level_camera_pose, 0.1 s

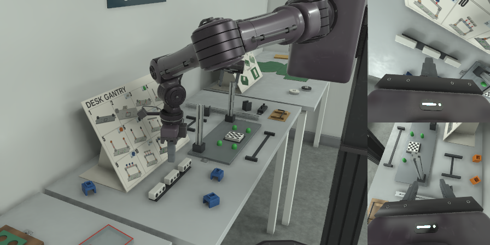R 206 461 1543, -21 76 -61, -97 -8 22, 56. L -28 525 971, 0 100 0, 13 0 99, 0. Base. Camera 1399, 1 39 92, 100 -2 0
R552615636479576439403492522056 L493631493500600500513500599000 B500500500

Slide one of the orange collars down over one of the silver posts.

R540619632492589456400491501056 L493631493501600500513500599000
